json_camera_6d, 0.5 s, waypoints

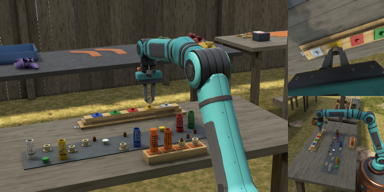R 24 10 1819, 3 96 29, -97 9 -23, 21. Camera 634, -3 -95 -30
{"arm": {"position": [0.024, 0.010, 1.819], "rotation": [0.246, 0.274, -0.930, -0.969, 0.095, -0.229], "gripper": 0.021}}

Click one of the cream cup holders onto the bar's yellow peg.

{"arm": {"position": [0.024, 0.043, 1.830], "rotation": [0.247, 0.273, -0.930, -0.969, 0.095, -0.229], "gripper": 0.000}}
